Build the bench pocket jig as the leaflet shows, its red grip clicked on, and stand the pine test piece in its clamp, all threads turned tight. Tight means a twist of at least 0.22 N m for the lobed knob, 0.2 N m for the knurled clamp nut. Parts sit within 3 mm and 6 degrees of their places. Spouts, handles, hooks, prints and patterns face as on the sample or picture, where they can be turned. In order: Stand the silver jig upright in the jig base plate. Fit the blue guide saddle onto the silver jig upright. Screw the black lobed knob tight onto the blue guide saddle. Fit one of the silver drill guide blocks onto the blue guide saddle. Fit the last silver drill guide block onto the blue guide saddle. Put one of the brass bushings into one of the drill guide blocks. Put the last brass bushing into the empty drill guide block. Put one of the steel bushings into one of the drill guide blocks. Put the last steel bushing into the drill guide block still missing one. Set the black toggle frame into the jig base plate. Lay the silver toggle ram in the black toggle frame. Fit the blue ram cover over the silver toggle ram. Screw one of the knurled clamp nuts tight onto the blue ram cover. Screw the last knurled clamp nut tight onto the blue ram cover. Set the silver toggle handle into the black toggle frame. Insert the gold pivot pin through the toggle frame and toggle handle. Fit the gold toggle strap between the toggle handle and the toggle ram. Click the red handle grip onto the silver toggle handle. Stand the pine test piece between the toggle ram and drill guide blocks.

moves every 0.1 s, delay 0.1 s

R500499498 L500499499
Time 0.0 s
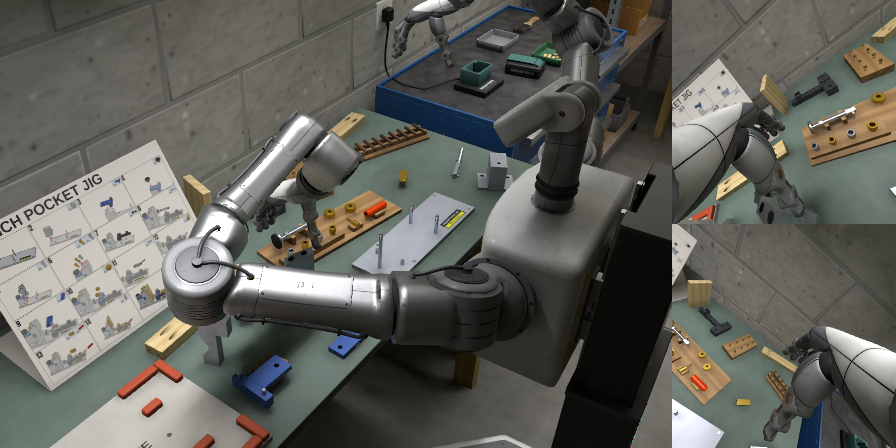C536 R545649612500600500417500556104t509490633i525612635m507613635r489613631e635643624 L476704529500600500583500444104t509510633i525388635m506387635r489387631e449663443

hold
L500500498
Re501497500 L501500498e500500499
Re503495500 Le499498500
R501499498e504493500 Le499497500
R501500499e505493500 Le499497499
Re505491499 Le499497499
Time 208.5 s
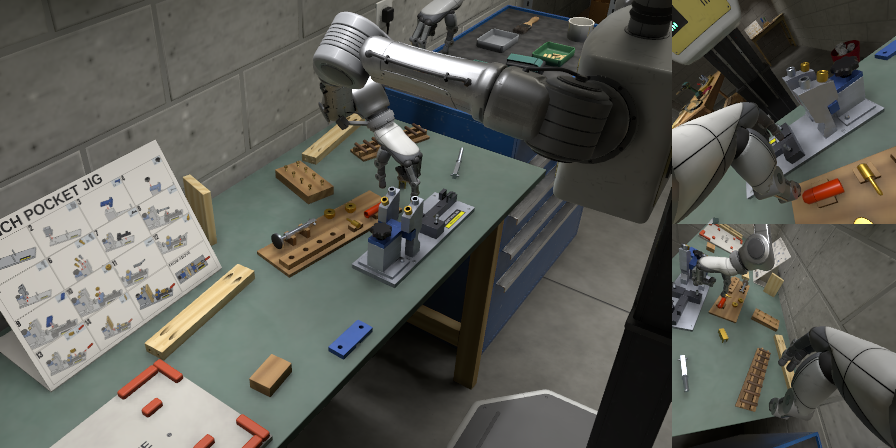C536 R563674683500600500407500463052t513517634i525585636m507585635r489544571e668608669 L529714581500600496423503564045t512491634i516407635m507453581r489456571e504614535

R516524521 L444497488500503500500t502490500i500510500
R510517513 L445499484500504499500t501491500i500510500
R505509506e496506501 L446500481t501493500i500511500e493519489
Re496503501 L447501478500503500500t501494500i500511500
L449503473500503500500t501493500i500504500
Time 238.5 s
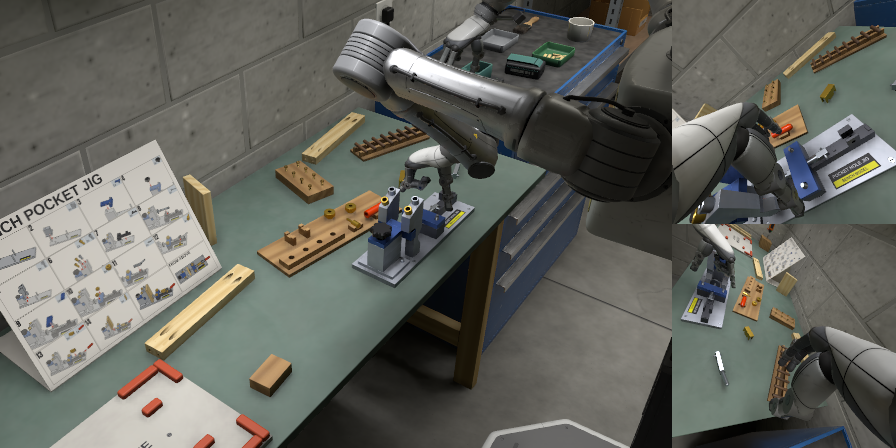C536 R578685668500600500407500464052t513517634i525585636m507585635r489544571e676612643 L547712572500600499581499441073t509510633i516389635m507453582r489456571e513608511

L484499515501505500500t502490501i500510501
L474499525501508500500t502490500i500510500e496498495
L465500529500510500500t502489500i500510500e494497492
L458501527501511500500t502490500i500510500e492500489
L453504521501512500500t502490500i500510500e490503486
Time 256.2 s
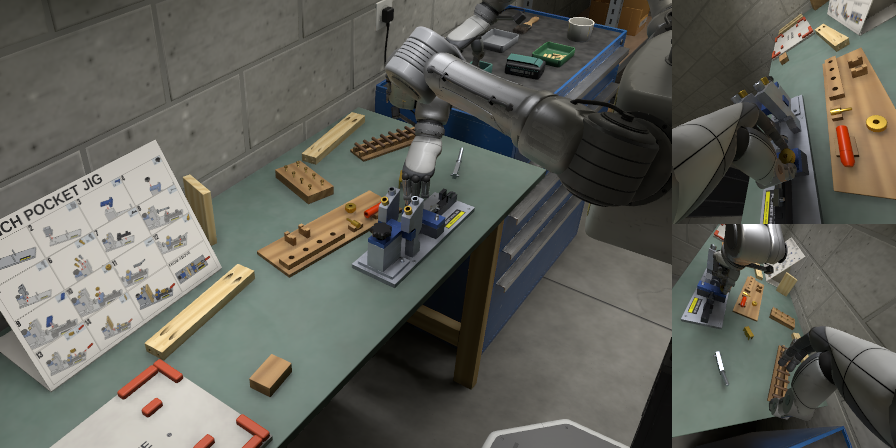C536 R578685668500600500407500464052t513517634i525585636m507585635r489544571e676612643 L540719576500600500525500597012t515468634i516429636m507451567r489454560e536620533

L500500498501449500500t499503500i500498500
L500500498501444499500i500498500
L499499498501443499500i500498500
L500499497500443500500t500501500
L500499497500443500500t500501500
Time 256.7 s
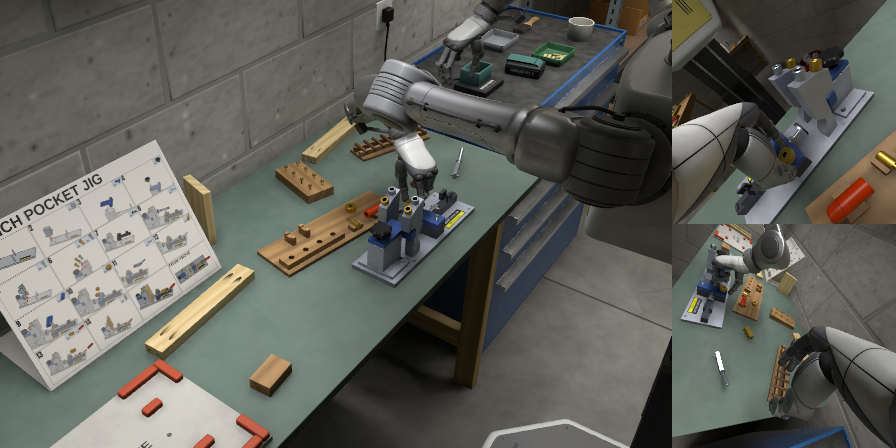C536 R578685668500600500407500464052t513517634i525585636m507585635r489544571e676612643 L540719576499600500436500577016t515471634i516426636m507451567r489454560e526630525

L500499498501443499500m500501504r500501503
L500499498502443499500t500501500m500502507r500501506
L500499497502443499500m500502508r500501506e466495452
L501498497501442500500m499500507r500501506
L501498497501442500500m499500505r500501505
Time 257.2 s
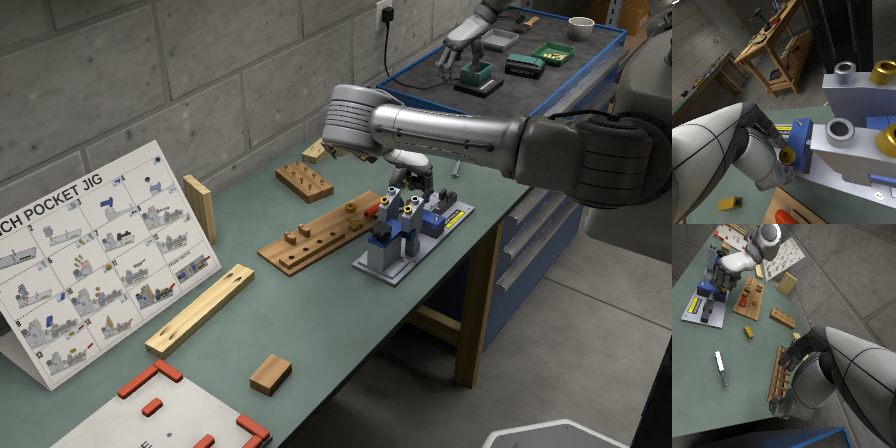C536 R578685668500600500407500464052t513517634i525585636m507585635r489544571e676612643 L540719576499600499401499484016t515472634i516426636m507454575r489455566e507630503

L502498498502443500500
L502498499502443500500m500500502
L503499499502443500500
L504498499502443500500r500500501
L503497499502443500500e535448547
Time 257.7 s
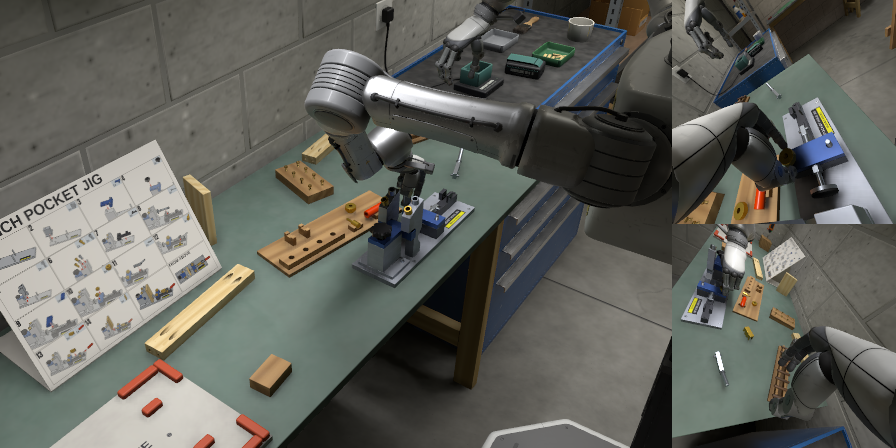C536 R578685668500600500407500464052t513517634i525585636m507585635r489544571e676612643 L540720576500600499455499411017t515472634i516425636m507454579r489456571e502613494

L500497499501442501500e531472539
L498499497500442502500t500499500e518499525
L498501495500443502500e506523515
L499501494499443502500e504536514
L500500495498443502500e512530522
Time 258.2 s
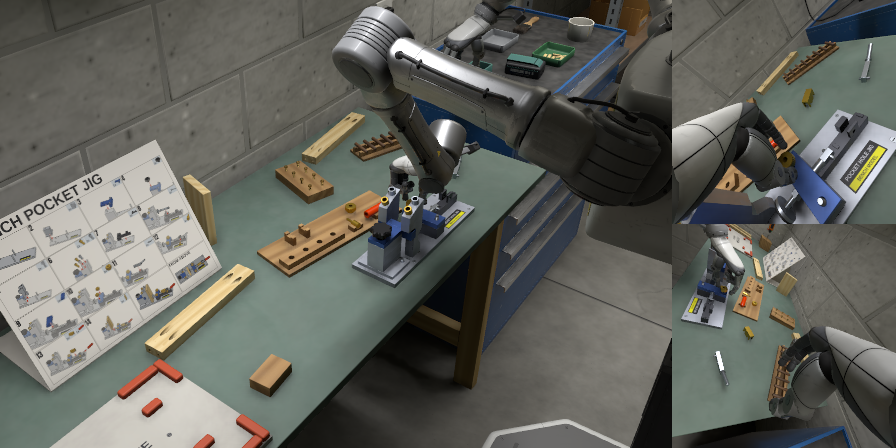C536 R578685668500600500407500464052t513517634i525585636m507585635r489544571e676612643 L540719577502600501563500422018t515473634i516425636m507453579r489456571e513603509

L502500496498445502500e521521529
L504499498499455502500e522514527
L504499498499467502500e513516516
L501498498499482502500e506515507
L500499497499494501500
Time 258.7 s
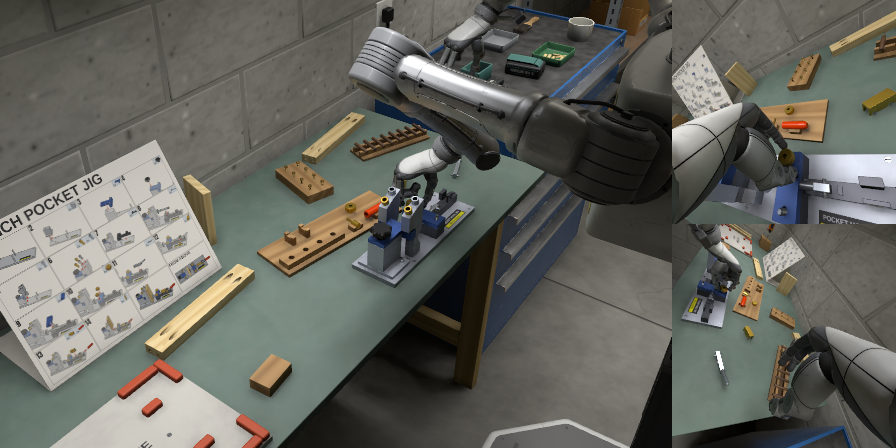C536 R578685669500600500407500464052t513517634i525585636m507585635r489544571e676612643 L540719576501600501600499492017t515473634i516425636m507453579r489456571e519614519

hold
hold
hold
hold
L500499499500501500500t501497500i500504500
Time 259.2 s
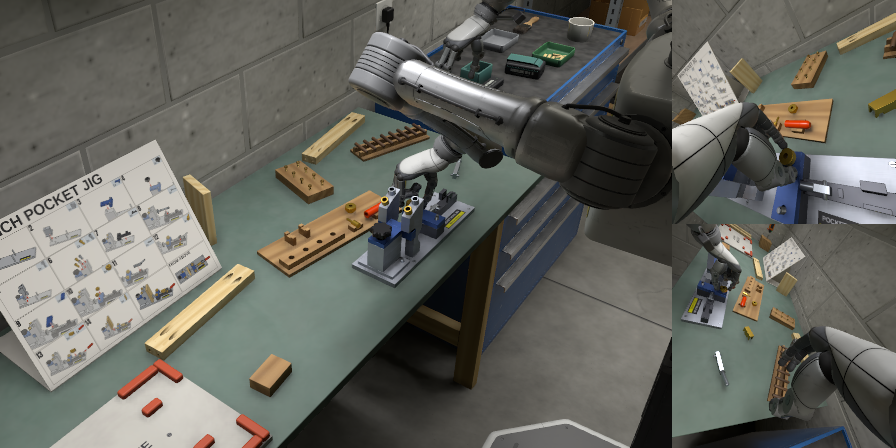C536 R578685668500600500407500464052t513517634i525585636m507585635r489544571e676613643 L540719576500600500600500494017t515473634i516425636m507453579r489456571e519616519

L500499500500502500500t501494500i500505500
L501499499500505500500t501496500i500506500
L501499499500510500500t500496500i500506500
L501499498500518500500t501497500i500501499
L500499498501528500500t500500499i501504499e490491488
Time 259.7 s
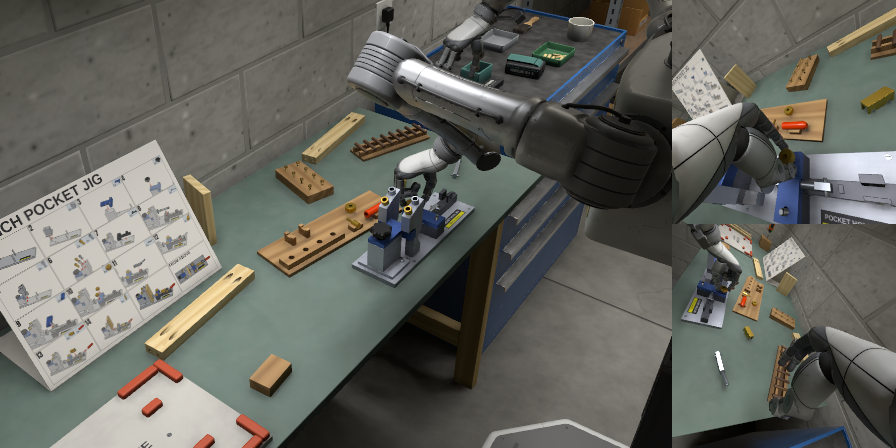C536 R578685668500600500407500464052t513517634i525585636m507585635r489544571e676613643 L540719576500600499598500483011t515468634i516429636m507453579r489456571e519616519

L500499498501541500500t501493498i502512497m500500499r500500498
L500499498500551500500t501485496i502518495m500500497r500500497e479489472
L499499498500556500500t502480494i503520493m500500496r500500497e476490466
L499499497500557499500t502480494r500500497e476492463
L499499497501557499500t502479494m500500497r500500497e478496464
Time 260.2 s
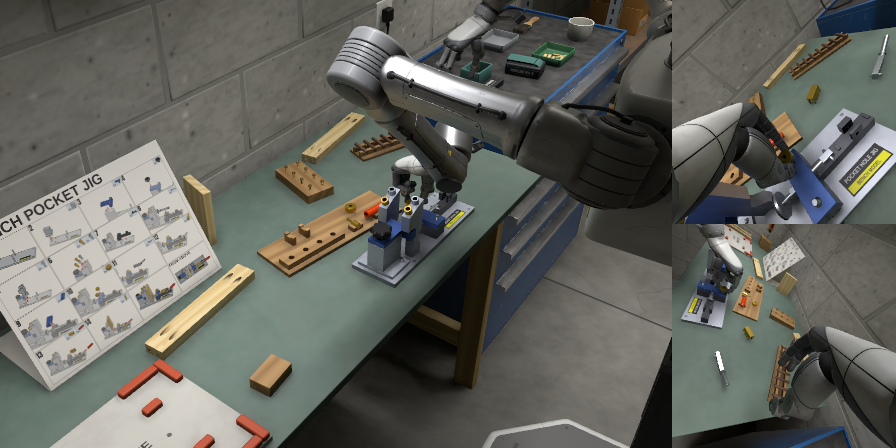C536 R578685668500600500407500464052t513517634i525585636m507585635r489544571e676613643 L541719576499600499554500416009t515468634i517433635m507453576r489456568e510610508

L498499498501557499500t502480494m500500497r500500497
L498499498500557499500t502479493m500500497r500500497
L498499499500557499500t502480494m500500497r500499497
L497499500500557499500t502480494m500500497r500499497
L497499500500557499500t502480494i502518494m500500497r500499497
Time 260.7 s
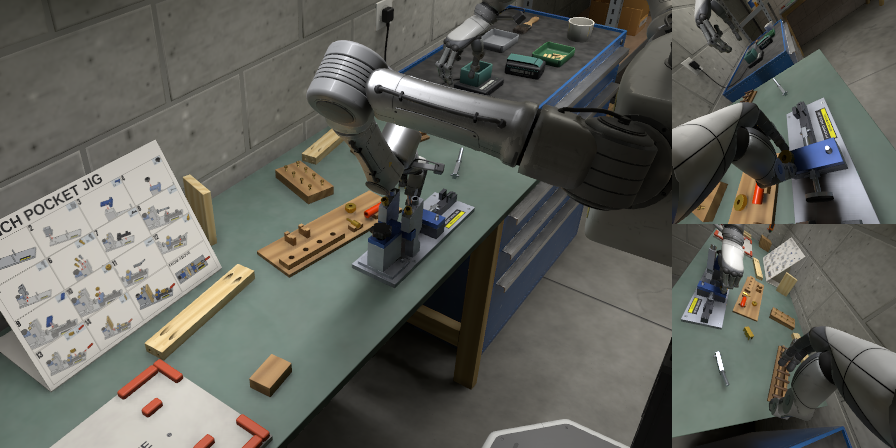C536 R578685668500600500407500464052t513517634i525585636m507585635r489544571e676613643 L541719576499600500456499410009t516468634i517433635m507453572r489455563e503610495

L498499501500557499500t502480494m500499497
L498499501500557500500t502480494r500499498
L498499501500557500500t502480494m500499498
L499499501499557500500t502480493m500499499r499499499
L500499501499557500500t502481493
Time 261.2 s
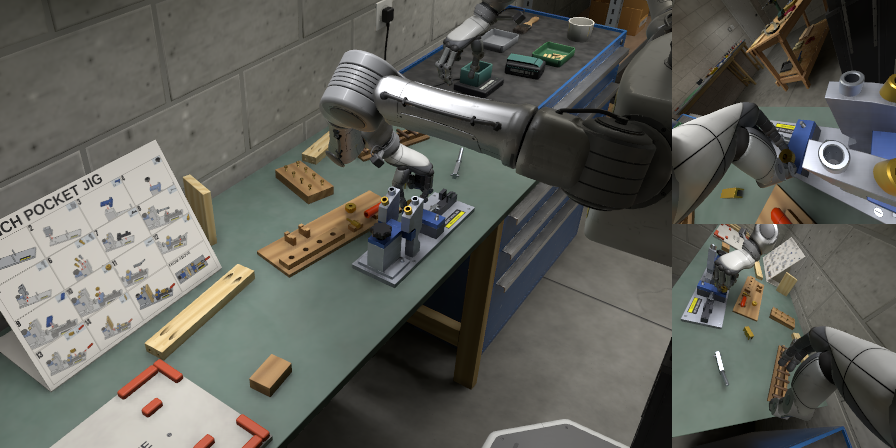C536 R578685668500600500407500464052t513517634i525585636m507585635r489544571e676613643 L540719575500600501400500493009t516467634i516432635m507452568r489454560e508618505

L500499502499557500500t502481493e537526542
L501499502500557501500t502481494e536525538
L501499501500556501500t502482494
L502499501499557501500t502482495i504521493
L502499501499557501500t502482494
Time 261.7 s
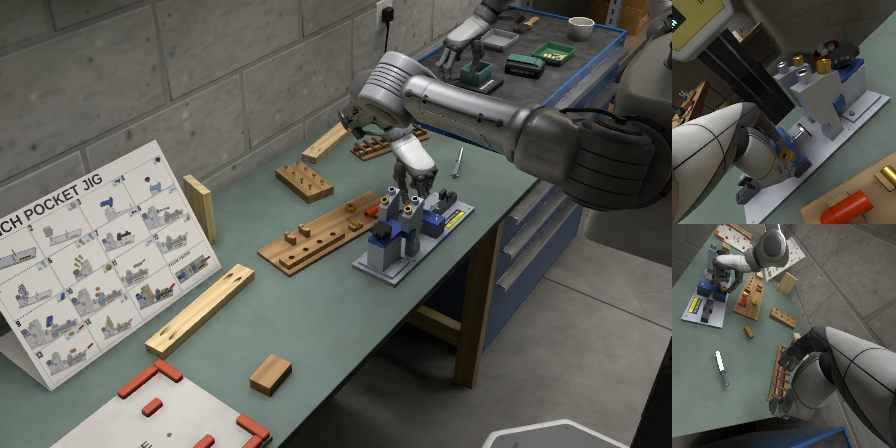C536 R578685668500600500407500464052t513517634i525585636m507585635r489544571e676613643 L540719576501600501442500581009t516466633i516431636m507451568r488454560e524627524

L502499500500557501500t502482494
L502499500500555501500t502482494e521489515
L502499500500546501500t502482494
L502499500500534501500t502482494
L502499500500519501500t502482494
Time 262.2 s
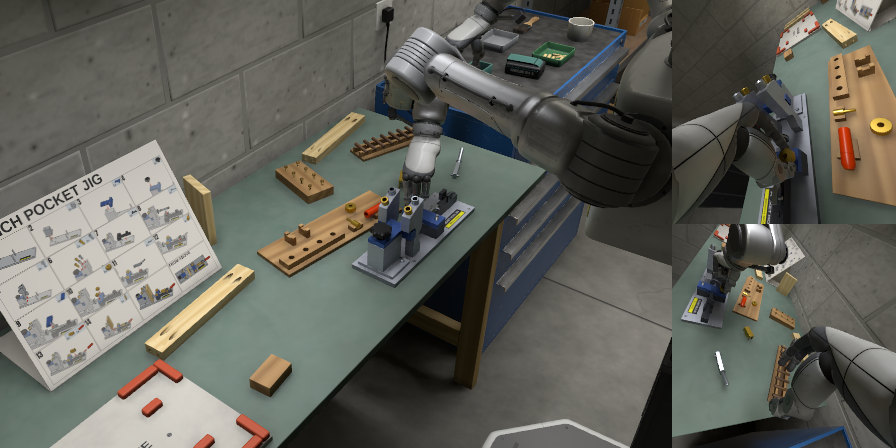C536 R578685668500600500407500464052t513517634i525585636m507585635r489544571e676613643 L540719576500600500530500595009t516466634i518431636m507451568r488454560e536620533

Lt502482494
L501499499501501500500t502482494
Lt502482494
hold
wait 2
L501499500500497500500t501491498i501511497
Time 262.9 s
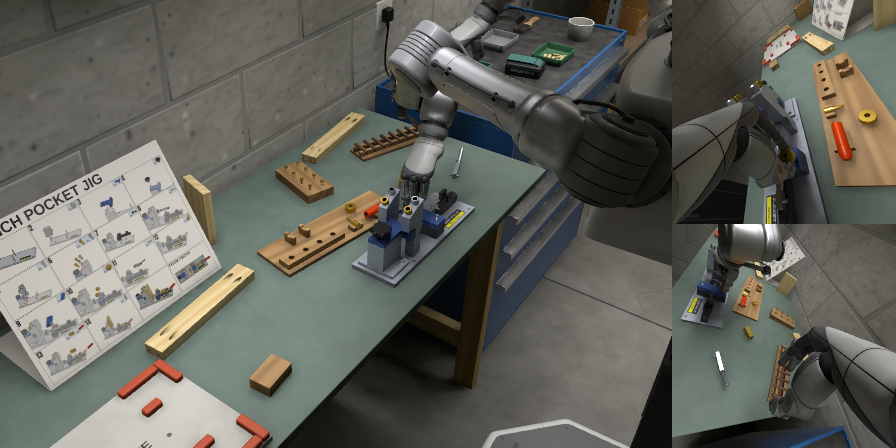C536 R578685668500600500407500464052t513517634i525585636m507585635r489544571e676613643 L540719576500600500540500592009t516466634i518431636m507451568r488454560e537618534

L501499499500493500500t500501500i500501500
L501500499501484500500i500499500
L501500499501474500500
L500499499501461499500t500501500
L500499498501449499500i500501500
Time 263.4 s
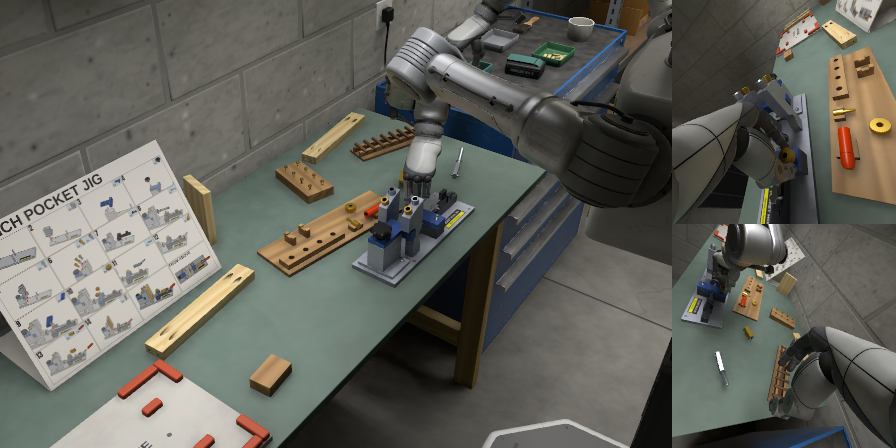C536 R578685668500600500407500464052t513517634i525585636m507585635r489544571e676613643 L540719576499600500524500597012t516468634i518429636m507451568r488454560e536621533

L500500498500444500500t499504500i500498499
L500500498500443499500
L500499498501443499500i500498499
L499499497501442500500m500501504r500501503e464504465
L500499497501442499500i499500500m500502507r500501505
